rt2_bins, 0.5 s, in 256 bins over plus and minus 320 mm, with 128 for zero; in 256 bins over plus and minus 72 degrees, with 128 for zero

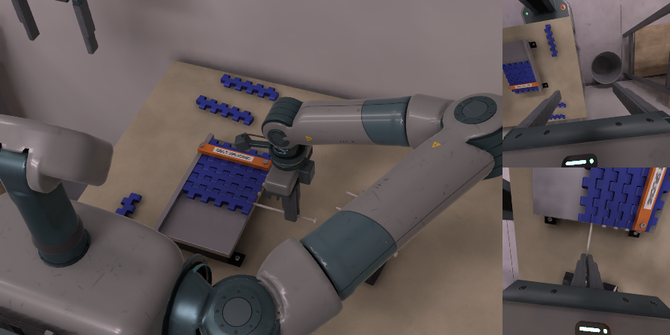R 469 -149 57, 0 0 -100, 100 0 0, 4. L 548 359 310, 0 0 -100, 0 100 0, 128. Base. Camera -318 -479 1215, 57 30 -76, 38 -92 -8

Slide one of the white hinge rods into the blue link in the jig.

0 128 144 128 128 128 128 254 128 128 128 128 128 128 0 128 128 128
